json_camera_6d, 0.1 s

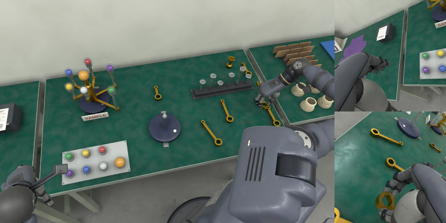R 446 -33 1120, 1 61 79, -98 16 -11, 24, tips 15 24 124, 24 63 126, 6 62 125, -10 42 56, -22 42 51. L -359 212 686, -1 53 85, 67 63 -39, 96, tips 15 12 123, 21 -106 124, 4 -106 125, -13 -107 122, -28 -104 102. Base. Camera 1008, 1 -53 -85
{"right": {"position": [0.446, -0.033, 1.120], "rotation": [0.195, 0.773, -0.604, -0.981, 0.161, -0.112], "gripper": 0.024, "thumb": [0.015, 0.024, 0.124], "index": [0.024, 0.063, 0.126], "middle": [0.006, 0.062, 0.125], "ring": [-0.010, 0.042, 0.056], "little": [-0.022, 0.042, 0.051]}, "left": {"position": [-0.359, 0.212, 0.686], "rotation": [0.744, -0.564, 0.359, 0.669, 0.632, -0.392], "gripper": 0.096, "thumb": [0.015, 0.012, 0.123], "index": [0.021, -0.106, 0.124], "middle": [0.004, -0.106, 0.125], "ring": [-0.013, -0.107, 0.122], "little": [-0.028, -0.104, 0.102]}, "base": [0.000, 0.000, 0.000]}

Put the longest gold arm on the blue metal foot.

{"right": {"position": [0.410, -0.072, 1.092], "rotation": [-0.074, 0.790, -0.608, -0.997, -0.066, 0.036], "gripper": 0.008, "thumb": [0.017, 0.051, 0.115], "index": [0.021, 0.047, 0.120], "middle": [0.005, 0.050, 0.119], "ring": [-0.010, 0.042, 0.056], "little": [-0.021, 0.041, 0.052]}, "left": {"position": [-0.359, 0.212, 0.686], "rotation": [0.744, -0.564, 0.359, 0.669, 0.632, -0.393], "gripper": 0.096, "thumb": [0.015, 0.012, 0.123], "index": [0.021, -0.106, 0.124], "middle": [0.004, -0.106, 0.125], "ring": [-0.013, -0.107, 0.122], "little": [-0.028, -0.104, 0.102]}, "base": [0.000, 0.000, 0.000]}
